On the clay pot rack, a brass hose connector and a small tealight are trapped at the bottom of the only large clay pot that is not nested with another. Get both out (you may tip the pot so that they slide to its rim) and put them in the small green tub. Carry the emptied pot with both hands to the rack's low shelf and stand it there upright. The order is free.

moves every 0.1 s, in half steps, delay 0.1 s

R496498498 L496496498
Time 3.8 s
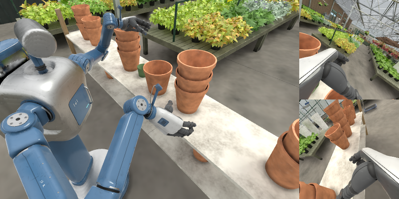C543 R537647381549550571564535431136t521485675i530648677m506649678r482650673l460647646e447640260 L493599552590542485484500401136t521515675i530352677m506351678r482350673l460353646e382660584

R496494498 L496494498
R496482498e502486502 L496482498e500484500
R498468498e502472502 L496468498e500468500
R496454498e502458502 L496452498e500454502
R496446498e504454502 L496446498e504446502
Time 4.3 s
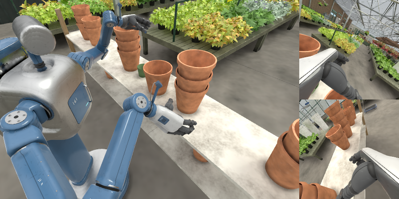C543 R537641381549551571564535431136t521485675i530648677m506649678r482650673l460647646e447635260 L493593553590542485484500401136t521515675i530352677m506351678r482350673l460353646e383654584

R496440498e505450505 L496440498e506440503
R498446498e504450504 L496444498e504444502
R498452498e502454502 L496450498e500450502
R498454498e502458502 L496454498e500454500
R496454498e502458502 L496452496e500454500
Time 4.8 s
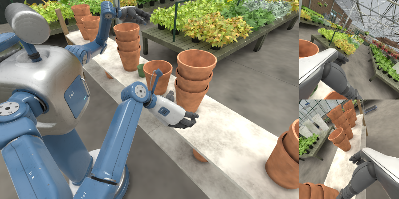C543 R537628381549551571564535431136t521485675i530648677m506649678r482650673l460647646e447622261 L493580553590542485484500401136t521515675i530352677m506351678r482350673l460353646e383641584

R496454498e502456502 L496450496e500452500
R496450498e502454502 L496448498e500448502
R496454498e502456502 L496454498e500454500
R496456498e502458502 L496458498e498458500
R496468498e500464502 L496466498e494464497
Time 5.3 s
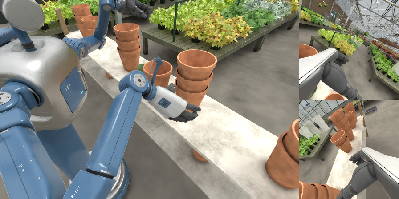C543 R537616381549551571564535431136t521485675i530648677m506649678r482650673l460647646e447610261 L493568552590542485484500401136t521515675i530352677m506351678r482350673l460353646e383630584

R496480498e502480504 L496478498
Re502494502
R498498498
hold
L498496498
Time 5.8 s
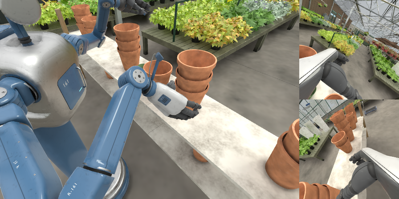C543 R537614381549551571564535431136t521484675i530648677m506649678r482650673l460647646e447608261 L493566553590542485484500401136t521515675i530352677m506351678r482350673l460353646e383627584

hold
Li499500500m500502500
Li497500500m500527498r500515502l500503502
R496498498 Li494500500m501563479r501559491l502531509
Li493500499m502576446r502583458l509576494
Lm503553440r503568425l510585454
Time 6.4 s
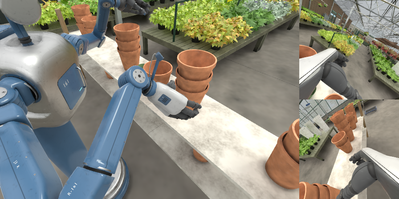C543 R537614381549551571564535431136t521484675i530648677m506649678r482650673l460647646e447608260 L493566553590542485484500401125t521516675i526352677m506386673r482376674l461363651e383627584

Lm502521459r502529436l506552436
Lm501504485r501505468l501513452
Lm500501492l500498483
Lm500500494r501500497l501500495
Rt510505502i500505498m500501500 Lm500500495l501500497
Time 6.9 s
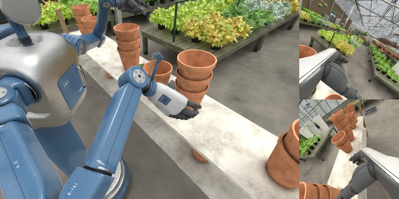C543 R537614381549551571564535431136t521484675i530648677m506649678r482650673l460647646e447608261 L493566553590542485484500401097t521516675i522357678m509438609r485443595l469446589e383627584

Rt552537501i502521490m500513498r500506498l500501499 Ll501500497
Rt581580481i505540476m500532493r498517494l496506496 Ll501499498
Rt568614452i507547466m500548483r495541479l491514490
Rt511619434i506533473m501550472r494540477l485526478 Ll500499499
Rt473584450m501526482r495532476l487523479
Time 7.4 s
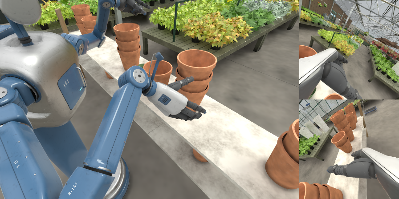C543 R537614381549551571563535431099t607563656i534684658m505684670r480672664l457650644e447608261 L493566553590542485484500401097t521516675i522357678m509438606r486443593l470445586e383627584

Rt474538477i501508492m500514486l492513486
Rt485511496i501508490m500507493r499508491l497506493
Rt493504498r500503496l499501498 Li500499500
R485508492504496498500t495503498l499505493 L501512494502502504500t500497501i500502500
R470526484509488495500t497502499 L507536491502504514500t500493501i500506500
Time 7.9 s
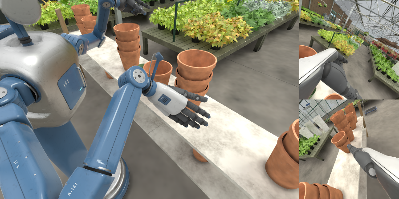C543 R537614381549551571563535431042t582646607i537700643m506718645r475705639l445669627e447608261 L493566553590542485484500401097t521516675i522357678m509438606r486443593l470445585e383627584

R453546474515480492500 L514562485503506525500t500490501i500509500
R441556467519474490500 L520580480502508530500t500490501i500509500
R439562467521472488500t501500500 L523590478504510533500t499490500i499509500e494482503
R443564471524474487500t502499500 L524594481504510535500t500490500i500510500e493474507
R448566478524474487500 L524596485506508535500t500489500i500510500
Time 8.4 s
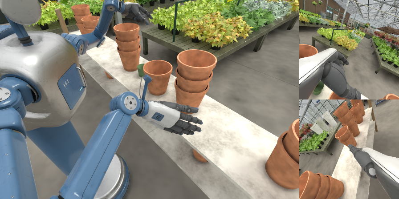C543 R526625377538538584577538448040t580647606i538700643m506718645r475706638l445671626e426617247 L497584549578560481478499403077t521502677i522370678m509438606r486443593l470445585e381627584

R454564481524474485500 L526596487506508537500t500490500i500510500
R462562483526476485500t499500500 L526596485506510535500t500489500i500510500
R467562486526478485500t498501500 L524596483506510535500t500490500i500511500
R467564488526478483500 L522596482506510533500t500490500i500511500e517450510
R465564490526480483500 L522596482508510531500t500490500i500511500
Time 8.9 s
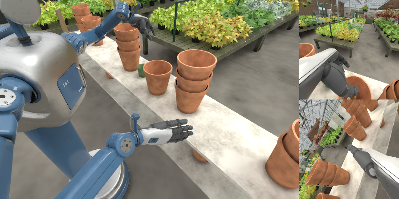C543 R515640374521516596590534475040t580647606i538700643m506718645r475706638l445671625e403624238 L503611545554581479471495405051t521485677i522387678m509438606r486443593l470445585e383620586

R465560492524486485500t501500500 L518586484507510527500t500490500i500505500
R468552496519492488500 L514566487504508519500t500490500i500505500
R470544499517494490500t498501500 L509552489502506514500t500498499i500505499l500500499
R470542499517496490500 L509548491503504512500t500501500i500501500
R468542500517498490500t500500499 L509548491503504512500t500499500i500502500
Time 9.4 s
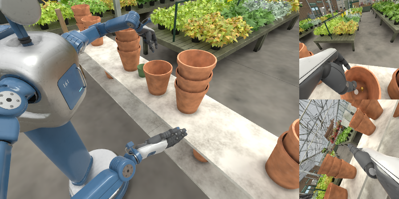C543 R506654373509494599597524493040t580647606i538700643m506718645r475706638l445671626e390640241 L508634542532592480464492407032t521472676i522399678m509438605r486443593l470445585e388609588

R468544500517502492500t502499500e461570528 L509548491501506512500t500495499i500504499
R466542502517504492500t501500500e461562528 L509548489501506512500t502479496i502520496m500500496r499499497l501499497
R464544502517504490500t499500500e463558528 L509550491501504512500t500499500i499500500m500499500r499500500l501500500
R453554505521506488500e456564533 L514564487503506512500t500496500i500502500m500500501
R443566505525512489500t496501500e453566537 L516578486502508516500t499508502i498490502r500500502
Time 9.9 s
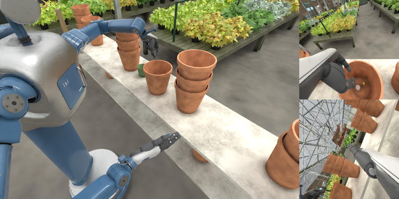C543 R498665374509480598599515494041t581647605i538700643m506718645r475706638l445671625e379656247 L510648540520596479461488409019t522463675i522406677m509438604r486443592l470444583e393602588

R445562506523512491500t492503500 L514572485500508516500m500500501l500500501
R457548503519510492500t496502500 L511552491501504512500
R473526503t500501500 L505528495
R486510502506500499500t503499500
Rt503499500
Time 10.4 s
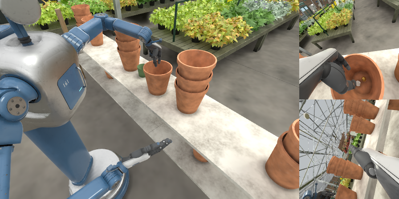C543 R488677374515465592599510488039t577649605i538700643m506718645r475706638l445671625e371666254 L514663538509597479458485410027t521467677i521400678m509438606r486443594l470445585e400594587

hold
R498498498500500500500 L496496498500502500500
Rt501499500
Rt502499500 L500508498500500500500t500502500i500498500
Rt499500500 L506534497500498500500
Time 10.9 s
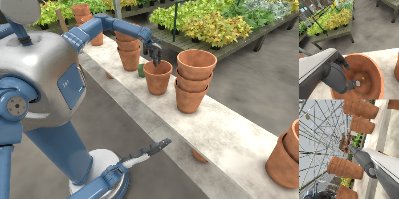C543 R488677375515465592599510488040t579648605i538700643m506718645r475706638l445671625e371666254 L513663537509597479458485411027t521467677i521400678m509438606r486443594l470445585e400594587

Rt499500500 L513562495498496502500
L517586496498494502500
L521598494496492502500
L521604494496492502500
L519602494498494502500e591440466
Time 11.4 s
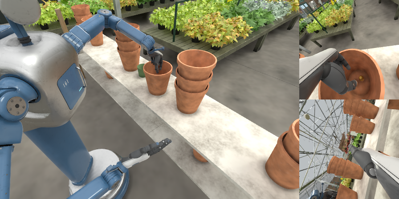C543 R488677375515465592599510488040t579647605i538700643m506718645r475706638l445671625e371666254 L517680537508597477461482410029t521469677i522398678m509438606r486443594l470445585e410586585

L513604495498496500500e604436454
L508598497500496500500e600448451
L502590500e592464450
L498576500500498498500e573490460
L498558500
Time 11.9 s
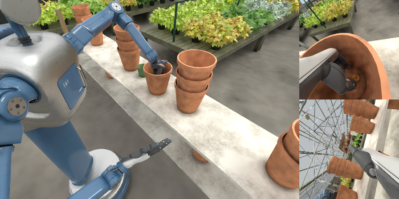C543 R488677375515464592599510488040t579647605i538700643m506718645r475706638l445671625e371666254 L521710536507597476465479409029t521469677i522398678m509438606r486443594l470445585e436574573

L496546500
L496536502e543498473
L498530498e548488467
L500526498
L498524500
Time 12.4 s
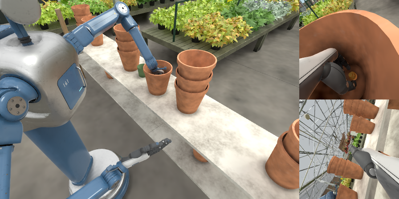C543 R488676375515465592599510488040t579647605i538700643m506718645r475706638l445671625e371666254 L521720536508597475465479409029t521469677i522399678m509438606r486443594l470445585e443574569

L498520502i500498500
L500512502
hold
Lt500499500i499500500
Lt500495500i500504500
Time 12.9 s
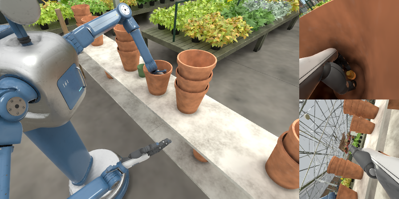C543 R488677374515464592599510488040t579647605i538700643m506718645r475706638l445671625e371666254 L521725535508597476466481408029t521469677i522400678m509438605r486443594l470445585e447576567

Li500504500
Lt500495500i500505500
Lt500496500i500504500
Lt500496500i500504500
Lt500496500i500505500
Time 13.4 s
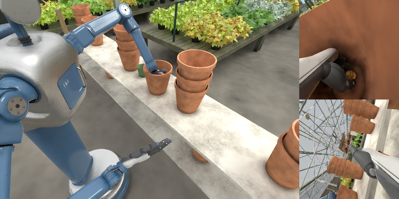C543 R488677375515465592599510488040t579647605i538700643m506718645r475706638l445671625e371666254 L522725536508597476466480408020t522463677i522406678m509438605r486443594l470445585e446576567

Lt500496500i500505500
Lt500498499i500502499
Lt500493498i501508498m500500497r500500497l501500497
Lt501487496i502513496m500501495r500500496l501499496
Lt501486497i502514496m500500495r500500496
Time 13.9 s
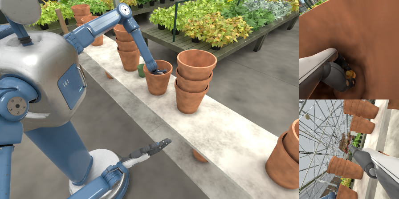C543 R488677375515465592599510488040t579647605i538700643m506718645r475706638l445671625e371666254 L521725536508597475466480408015t522460676i522409678m509438603r486443591l470444582e446576567

Lt501486497i502514496m500500495r500500496l501499496
Lm500500496r500500496
Lm500500496r500499496l501499497
Lm500500496r500499496l500499497
Lm500500496r500499496l500499497
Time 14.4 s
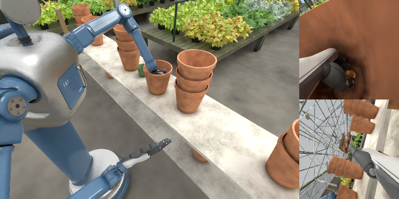C543 R488677375515465592599510488040t579647605i538700643m506718645r475706638l445671625e371666254 L521725536508597475466480408014t522459676i522409678m509438596r486442586l470443578e446576567

Lm500500496r500499496l500499497
Lm500500496r500499497l500499497
hold
L496494498m500498498r499498498l500499498
hold
